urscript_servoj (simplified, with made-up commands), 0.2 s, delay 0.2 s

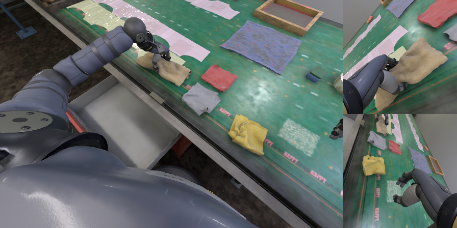R joints 118 103 -105 130 101 -67 -13, 368 -348 1002, 0 0 -100, 77 64 0, 31, tips 15 24 124, 24 69 126, 6 70 125, -10 40 66, -21 39 59. L joints 44 51 -42 103 55 -73 17, 562 259 871, -8 3 -100, -93 35 9, 54, tips 16 -19 124, 21 -93 128, 4 -84 126, -12 -86 122, -27 -88 109. Torso joints 655. Base. Head 22 62. Camera 110 24 1347, 43 18 -88, 38 -93 0
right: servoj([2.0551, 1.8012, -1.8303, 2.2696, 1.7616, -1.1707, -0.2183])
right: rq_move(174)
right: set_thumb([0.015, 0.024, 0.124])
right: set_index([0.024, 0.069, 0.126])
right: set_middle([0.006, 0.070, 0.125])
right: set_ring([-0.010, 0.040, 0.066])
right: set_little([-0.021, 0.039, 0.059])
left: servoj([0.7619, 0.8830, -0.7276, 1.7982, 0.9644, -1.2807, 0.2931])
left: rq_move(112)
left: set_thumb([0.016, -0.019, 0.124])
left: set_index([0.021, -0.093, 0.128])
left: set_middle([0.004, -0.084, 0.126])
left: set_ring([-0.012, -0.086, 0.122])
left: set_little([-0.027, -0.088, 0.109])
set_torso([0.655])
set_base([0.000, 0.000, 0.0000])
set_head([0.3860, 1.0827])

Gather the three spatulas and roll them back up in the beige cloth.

right: servoj([2.0544, 1.7962, -1.8316, 2.2674, 1.7607, -1.1691, -0.2158])
right: rq_move(173)
right: set_index([0.024, 0.070, 0.125])
right: set_middle([0.006, 0.071, 0.125])
left: servoj([0.7631, 0.8813, -0.7278, 1.7935, 0.9655, -1.2813, 0.2905])
left: rq_move(177)
left: set_thumb([0.016, -0.034, 0.121])
left: set_index([0.021, -0.089, 0.127])
left: set_middle([0.004, -0.070, 0.124])
left: set_ring([-0.012, -0.081, 0.122])
left: set_little([-0.027, -0.084, 0.109])
